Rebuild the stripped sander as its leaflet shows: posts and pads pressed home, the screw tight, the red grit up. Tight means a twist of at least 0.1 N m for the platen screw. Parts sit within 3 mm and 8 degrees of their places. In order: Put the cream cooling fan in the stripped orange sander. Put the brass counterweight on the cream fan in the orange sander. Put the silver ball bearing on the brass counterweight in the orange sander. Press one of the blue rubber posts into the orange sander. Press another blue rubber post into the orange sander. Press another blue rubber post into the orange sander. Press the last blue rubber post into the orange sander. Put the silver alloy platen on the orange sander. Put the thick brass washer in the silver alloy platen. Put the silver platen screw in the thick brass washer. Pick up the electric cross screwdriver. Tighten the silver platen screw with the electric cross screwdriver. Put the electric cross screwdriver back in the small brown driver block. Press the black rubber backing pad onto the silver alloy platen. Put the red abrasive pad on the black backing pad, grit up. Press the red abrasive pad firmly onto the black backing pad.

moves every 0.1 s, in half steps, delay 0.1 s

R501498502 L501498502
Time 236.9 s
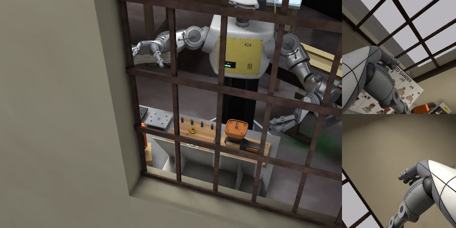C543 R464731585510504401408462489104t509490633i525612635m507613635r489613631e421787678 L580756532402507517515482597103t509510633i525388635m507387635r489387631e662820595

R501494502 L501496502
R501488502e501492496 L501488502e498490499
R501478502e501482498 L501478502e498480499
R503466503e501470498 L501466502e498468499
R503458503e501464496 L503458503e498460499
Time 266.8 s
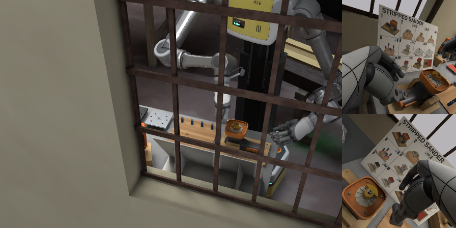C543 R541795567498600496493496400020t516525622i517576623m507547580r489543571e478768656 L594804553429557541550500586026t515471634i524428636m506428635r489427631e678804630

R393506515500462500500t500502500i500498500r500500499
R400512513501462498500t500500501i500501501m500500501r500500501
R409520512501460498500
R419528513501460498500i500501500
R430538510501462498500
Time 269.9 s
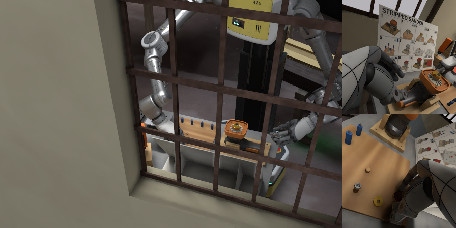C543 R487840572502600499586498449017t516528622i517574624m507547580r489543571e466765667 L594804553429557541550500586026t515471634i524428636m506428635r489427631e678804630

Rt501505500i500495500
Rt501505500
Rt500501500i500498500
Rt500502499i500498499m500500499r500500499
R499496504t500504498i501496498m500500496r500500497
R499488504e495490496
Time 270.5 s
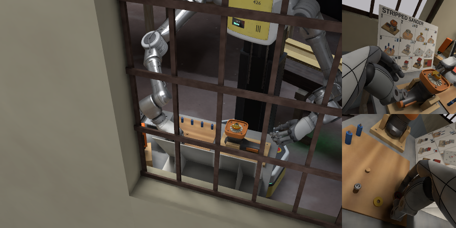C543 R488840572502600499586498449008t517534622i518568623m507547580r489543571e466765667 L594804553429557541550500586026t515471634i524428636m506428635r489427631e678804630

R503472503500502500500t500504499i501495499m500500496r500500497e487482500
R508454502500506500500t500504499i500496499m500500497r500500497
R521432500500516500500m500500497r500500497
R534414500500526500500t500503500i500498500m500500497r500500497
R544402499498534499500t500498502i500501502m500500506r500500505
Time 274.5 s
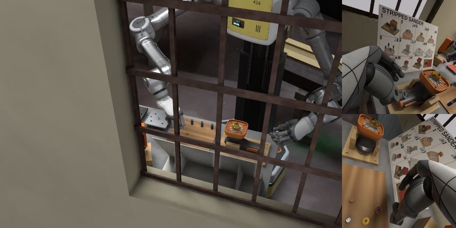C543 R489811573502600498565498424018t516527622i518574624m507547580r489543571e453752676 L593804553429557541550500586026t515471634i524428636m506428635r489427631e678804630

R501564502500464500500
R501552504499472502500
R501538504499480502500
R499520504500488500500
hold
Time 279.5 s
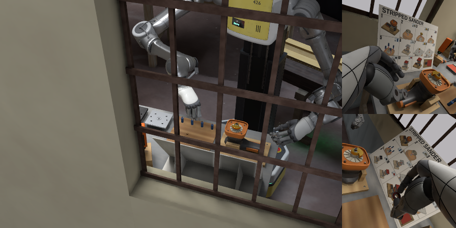C543 R510798571506599488539487409005t517536622i519566623m507548570r489545562e456759677 L594804553429557541550500586026t515471634i524428636m506428635r489427631e678804630

R596506494497518497500
R596504494497518497500
R594502493497520497500
R594502495496520499500
R592504495496518499500
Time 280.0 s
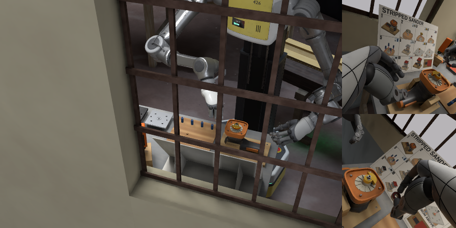C543 R536799569506599485520484403005t517536622i519566623m507548570r489546561e472773667 L594804553429557541550500586026t515471634i524428636m506428635r489427631e678804630

R579502495498516499500
R559502497498514499500e551516470
R534500500
R512498502498502499500t500504499r500499501
Rt500504499i500496499m500500501
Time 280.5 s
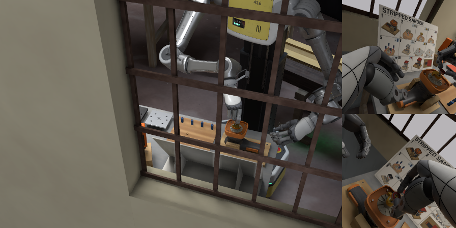C543 R554800567505598482507482402005t517536622i519566623m507548570r489546561e486780659 L594804553429557541550500586026t515471634i524428636m506428635r489427631e678804630

Rt500503499i500497499m500500502r500499502
Rt500503499m500500503
R499500502505500497500t500503499r500500502
R498502501511500493500t500503499
R496502501513500491500
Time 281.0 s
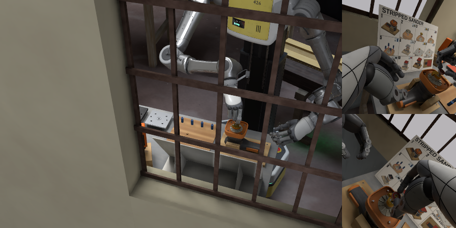C543 R554800567506598483506483402005t517536622i518566624m507548572r489545564e487780659 L594804553429557541550500586026t515471634i524428636m506428635r489427631e678804630

R495502503513500491500
R497502503512500493500
R499502502511500493500
hold
R499498504502500499500
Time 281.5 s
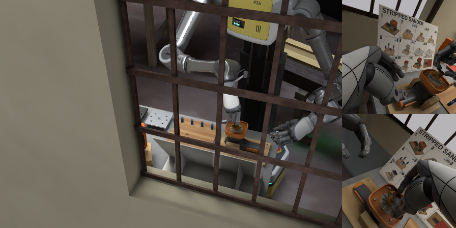C543 R554801567513599494506494400005t517536622i518566624m507548572r489545564e487778657 L594804553429557541550500586026t515471634i524428636m506428635r489427631e678804630

hold
hold
R501498502
R502500501
hold
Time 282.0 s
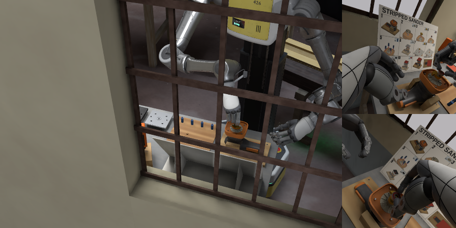C543 R554801567513599496506495400005t517536622i518566624m507548572r489545564e487778657 L594804553429557541550500586026t515471634i524428636m506428635r489427631e678804630

hold
R499502504
R499506504
R499508504
R501508502
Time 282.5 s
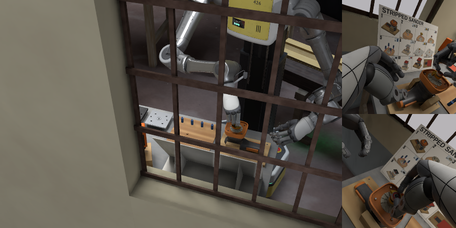C543 R554803567513599496506495400005t517536622i518566624m507548572r489545564e487778657 L594804553429557541550500586026t515471634i524428636m506428635r489427631e678804630

hold
hold
R499498504
hold
Rt500502499i501498499
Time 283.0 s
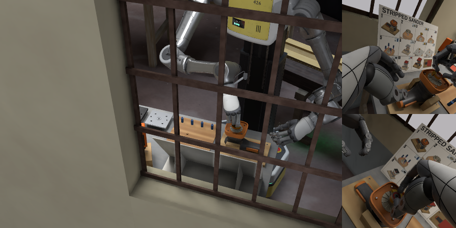C543 R554804567513599496506495400005t517536622i518566624m507548572r489545564e487779658 L594804553429557541550500586026t515471634i524428636m506428635r489427631e678804630

Rt500501500i500499500
Rt500499500i500501500
hold
Rt500498500i500501500
Rt499495500i499504500m500500502r500499503
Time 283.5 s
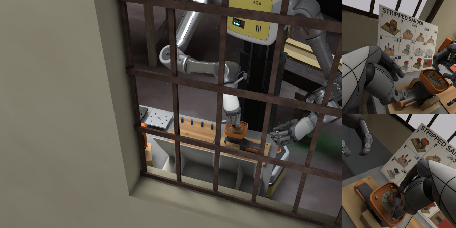C543 R554804567513599496506495400006t517535622i518567624m507548573r489545564e487779658 L594804553429557541550500586026t515471634i524428636m506428635r489427631e678804630

Rt499493500i499507500m500498504r500499505
Rt499494500m500500502r500499505
Rm500500505r500499504
hold
R499496502t500499500m500500504
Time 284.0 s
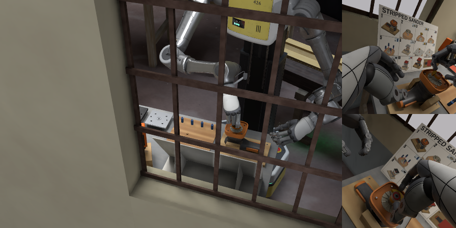C543 R554804567513599496506495400016t516528622i517574624m507547578r489544571e487779658 L594804553429557541550500586026t515471634i524428636m506428635r489427631e678804630

R499480502
R499462504
R501454504
R499460502
R499474502
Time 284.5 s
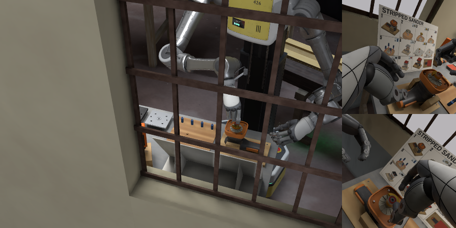C543 R554797567513599495505495400017t516528622i517574624m507547580r489543571e486776656 L594804553429557541550500586026t515471634i524428636m506428635r489427631e678804630

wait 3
Rt500499501i500501502
Rt498493507i498510508
Rt496480512i498523512
Rt494469510i499528509
Rt495472504i501523503
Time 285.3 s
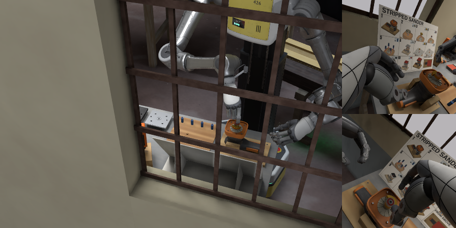C543 R554795567513599496506495400031t514520630i515586633m507547580r489543571e486775655 L594804553429557541550500586026t515471634i524428636m506428635r489427631e678804630

Ri501515498
Rt499492498
hold
hold
hold
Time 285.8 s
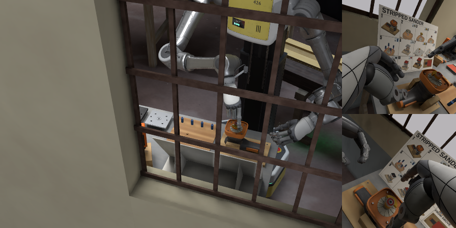C543 R554795567513599496506495400073t509491633i516612634m507547580r489543571e486775655 L594804553429557541550500586026t515471634i524428636m506428635r489427631e678804630

R480498519499504496500t501505501i500493501
R455498538499508491500t501509501i500489501e462512543
R429498555497512489500t502511501i500487501
R415498566498514487500t502511500i500489500
R409500572498516485500t502510500i500490500
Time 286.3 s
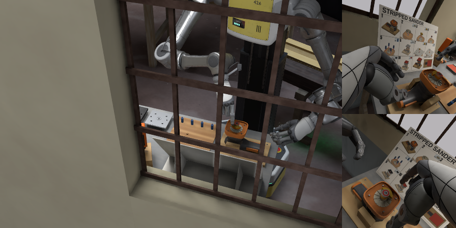C543 R546795573518598494500493400059t510499634i516601635m507547580r489543571e479778663 L594804553429557541550500586026t515471634i524428636m506428635r489427631e678804630

R409502572498518485500t502510500i500490500
R407508570498518485500t502511500i500489500
R409516570499518483500t502511500i500489500
R412528569499518483500t502510500i500489500
R414540568499520483500t501508500i500489500e479518623
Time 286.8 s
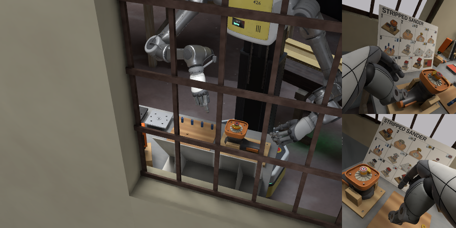C543 R525796588528595489486492401037t513514634i516586635m507547580r489543571e467785691 L594804553429557541550500586026t515471634i524428636m506428635r489427631e678804630

R418554563498522480500t501507500i500489500e491518623
R424564558498522480500t501507500i500495500
R429574554498522480500t501509500i500495500
R434580551497522482500t500502499i500495499
R439582550497522482500t500499500i500499500
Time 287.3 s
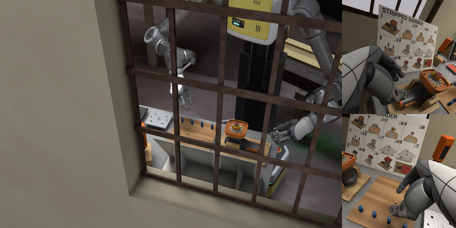C543 R503810605543588480465496406016t515527634i516572635m507547580r489543571e465790722 L593804553429557541550500586026t515471634i524428636m506428635r489427631e678804630

R444578547497520482500t500501500i500499500
R453564538496516486500
R466546527497512491500t501504500
R483524516499508496500t500503499i500496499m500500499
Rt500500501i500501500m500499500
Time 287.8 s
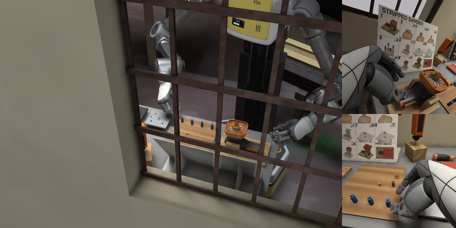C543 R489828614551581471451499413012t515530634i517569635m507547580r489543571e472793740 L593804553429557541550500586026t515471634i524428636m506428635r489427631e678804630

Rt500501500i500499500m500499500
Rt500505499i500495499m500500498r500500498
Rt500501500i499501500m500501500r500500501
Rr500500501
Rm500500502r500500501
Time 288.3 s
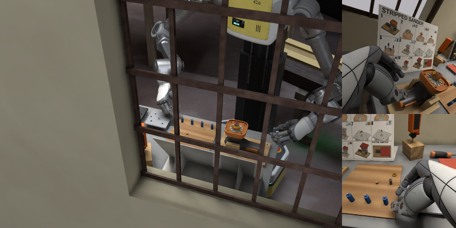C543 R489829615551581470449500414006t516534633i517565635m507547579r489543570e472794741 L593804553429557541550500586026t515471634i524428636m506428635r489427631e678804630

R502498501
Ri500501500
hold
hold
R517512493
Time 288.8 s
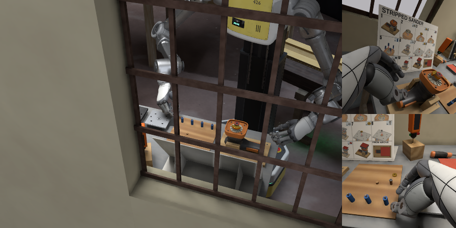C543 R489829615551581470449500414011t515532634i516569635m507547581r489543571e472794741 L593804553429557541550500586026t515471634i524428636m506428635r489427631e678804630

R532524483
R536524480
R528518484
R517510493
hold
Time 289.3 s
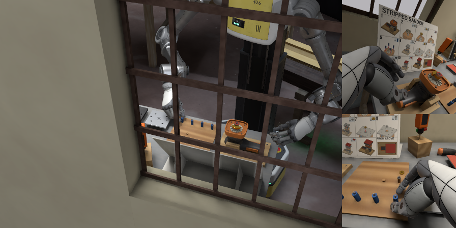C543 R495834611551581470449500414011t515532634i516569635m507547581r489543571e478799737 L593804553429557541550500586026t515471634i524428636m506428635r489427631e678804630

hold
Rt500502500i500499500
Rt501505500i500496500
hold
Rt501505500i500496500
Rt501504500i501496500
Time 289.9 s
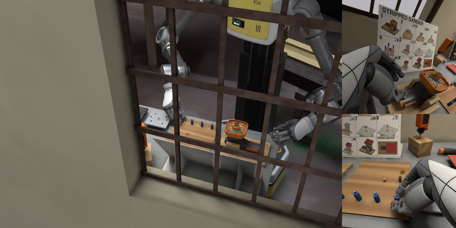C543 R496834611551581470449500414005t516536634i517567635m507547580r489543571e478800737 L593804553429557541550500586026t515471634i524428636m506428635r489427631e678804630

Rt501504500i501496500
Rt501504500i501496500
Rt500503499i500497499m500500499
Rt501507497i501493497m500500497r500500497
Rt501511496i501490496m500500496
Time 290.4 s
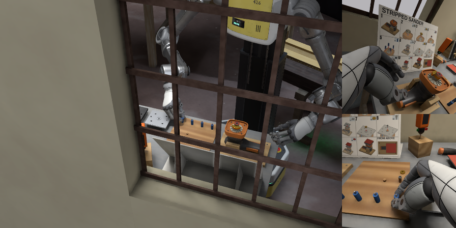C543 R496834611551581470449500414000t517539635i517564636m507547580r489543571e478800737 L593804553429557541550500586026t515471634i524428636m506428635r489427631e678804630

Rt501511496r500500497
Rt501511497m500500497r500500497
Rt501510497m500500497r500500497
Rt501510497i502490497m500500497r500500497
Rt501510497m500500497r500501497
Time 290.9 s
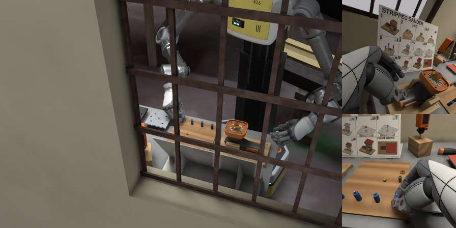C543 R496834611551581470449500414000t517540634i517563635m507547575r489543566e478800737 L593804553429557541550500586026t515471634i524428636m506428635r489427631e678804630

R502496501
R502482501t501510497m500500497r500501497
R505466497500502500500
R516446488t501510497m500500497r500501498
R531432480500504500500
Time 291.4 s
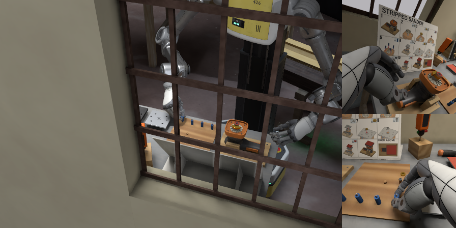C543 R496832611551581470449500414000t517540634i518563635m507547571r489545562e478799736 L593804553429557541550500586026t515471634i524428636m506428635r489427631e678804630

R540418473500504500500t501510497m500501498r500501499
R545412470500506500500e496504438
R549408465500506500500
R552412461500506500500
R558420455500506500500
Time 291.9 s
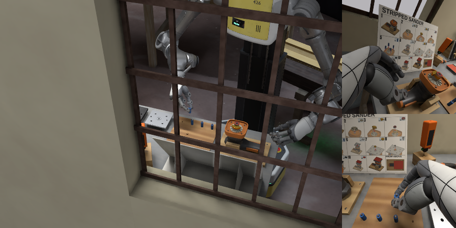C543 R506811603549581467445500417000t517540634i518563635m507548569r489546561e478801723 L593804553429557541550500586026t515471634i524428636m506428635r489427631e678804630

R566430449500504500500
R574446443500504500500
R578460438500506500500
R579476434500506500500e547498401
R581486435500504500500
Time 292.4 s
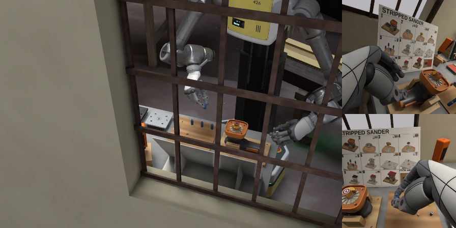C543 R523795589548581465440500420000t517540634i518563635m507549569r489546561e486802697 L593804553429557541550500586026t515471634i524428636m506428635r489427631e678804630

R581494433500504500500e537484413
R582498431498504499500e512464414
R582500431498504501500e490444409
R579502432498504499500e504446411
R574508437500506500500e534466425
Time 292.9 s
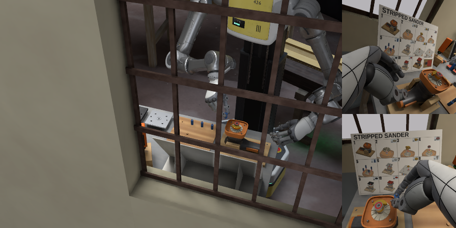C543 R545793571546581463438500422000t517540634i518563635m507549569r489546561e493795674 L594804553429557541550500586026t515471634i524428636m506428635r489427631e678804630

R568514443e553484443
R546528466498502499500e542500473
R519538487e521510500
R500528500
hold
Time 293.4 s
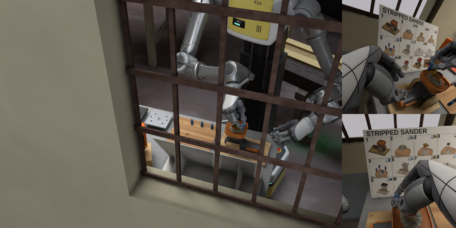C543 R559799559545581462435500424000t517540634i518563635m507549569r489546561e501792663 L594804552429557541550500586026t515471634i524428636m506428635r489427631e678804630

R499500504
hold
hold
R499506504498500501500
R496514505496500501500
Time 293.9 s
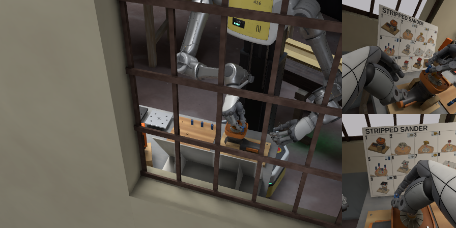C543 R559801559545581462435500424000t517540634i518563635m507549569r489546561e502792663 L594804553429557541550500586026t515471634i524428636m506428635r489427631e678804630

R496516505
R499514504
R501512502
R501512502
hold
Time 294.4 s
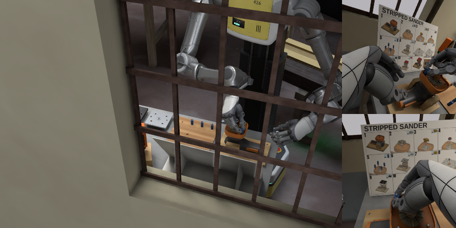C543 R559805559545580460435498424000t517540634i518563635m507549569r489546561e502794666 L594804553429557541550500586026t515471634i524428636m506428635r489427631e678804630

hold
R499498502
R501494502
R501494502
hold
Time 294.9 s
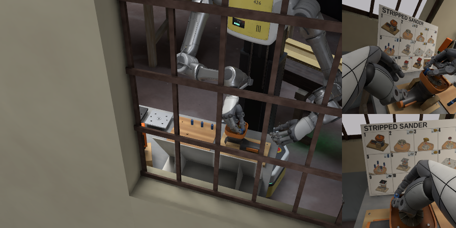C543 R559805559545580460435498424000t517540634i518563635m507548569r489546561e502795666 L594804553429557541550500586026t515471634i524428636m506428635r489427631e678804630

hold
Rt501505498i500495498
Rt500500499i500499500
Rt500499500i500501500
hold
R499496504t500499500i500501499
Rt500499500i500501500
Rt499495500i500505500m500500501r500500501
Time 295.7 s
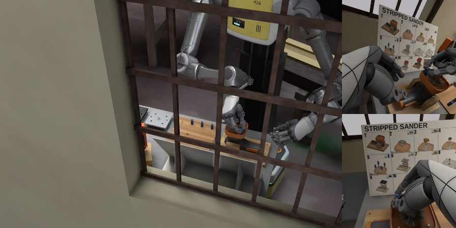C543 R559804559545580460435498424003t516538634i517565635m507548569r489546561e502794666 L594804553429557541550500586026t515471634i524428636m506428635r489427631e678804630

Rt499494500i499505500m500499505r500498505
Ri499503500m500500505r500499506
Rm500497506r500499506
R499486504m500498505r500499506
R499462504m499499504e493484483
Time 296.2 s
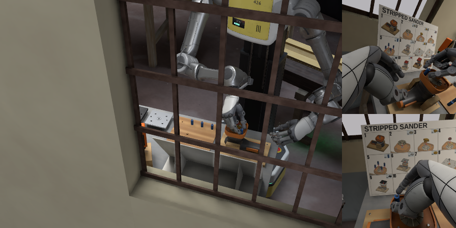C543 R559804559545580460435498424010t516532634i517570635m507546575r489544567e502794666 L594804553429557541550500586026t515471634i524428636m506428635r489427631e678804630

R482452517500498500500e475484494
R454462542500496500500m500501502e449492524
R430480564500492500500m500501502
R419492573500490500500
R416498575500490500500m500501502e421500578
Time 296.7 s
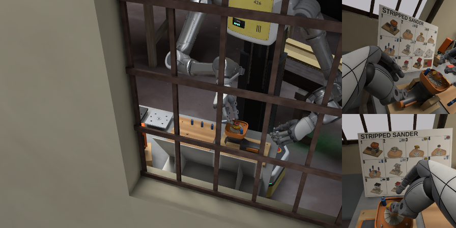C543 R549796568546580462438498421010t516532634i517570635m507547579r489543571e493793670 L594804553429557541550500586026t515471634i524428636m506428635r489427631e678804630

R419500573501490498500e420492584
R419500573501488498500m500500501
R419502573501488498500
R419510573501488498500
R420522570501486498500e435470601
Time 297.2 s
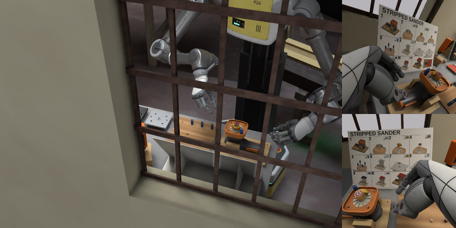C543 R530797584549580465445498417011t516532634i517570635m507547580r489543571e473791692 L594804553429557541550500586026t515471634i524428636m506428635r489427631e678804630

R424538564501486498500e442466601
R427552561501484498500
R435564555501482498500
R442576547501482498500
R448582539501482498500
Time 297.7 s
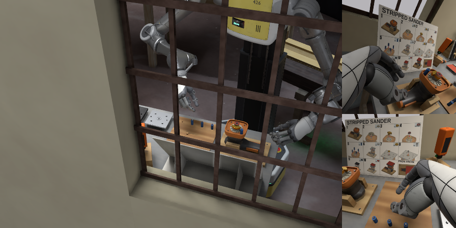C543 R509809601555579474458499409011t516532634i517570635m507547580r489543571e460784718 L593804553429557541550500586026t515471634i524428636m506428635r489427631e678804630

R456586535501482498500
R462576528500486500500
R472558523500490500500
R483536516500494500500
R491516508
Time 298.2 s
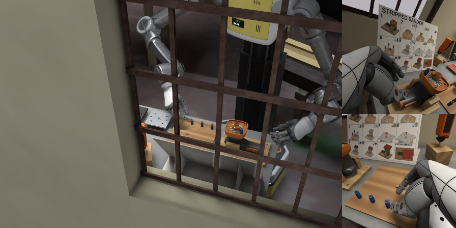C543 R500828608559579481470500405011t516532634i517570635m507547580r489543571e455778727 L593804553429557541550500586026t515471634i524428636m506428635r489427631e678804630

hold
hold
hold
R521508494500498500500
R539520489
R543524488
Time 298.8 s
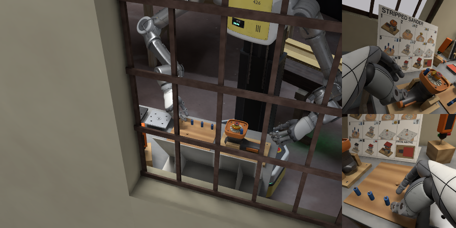C543 R501831608559579482472500404011t516532634i517570635m507547580r489543571e456778727 L593804553429557541550500586026t515471634i524428636m506428635r489427631e678804630

R534518492
R520510496
hold
hold
Ri500499500
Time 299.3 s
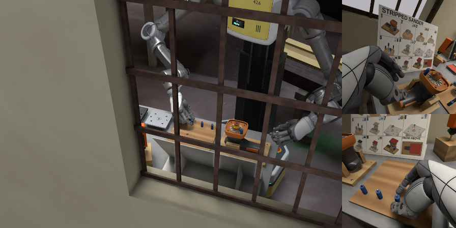C543 R507834606559579482472500404011t516532634i517570635m507547580r489543571e460785724 L593804553429557541550500586026t515471634i524428636m506428635r489427631e678804630

Rt500504500i500495500
hold
Ri500495500
Rt501503500i501495500
Ri501495500
Rt501503500i501495500
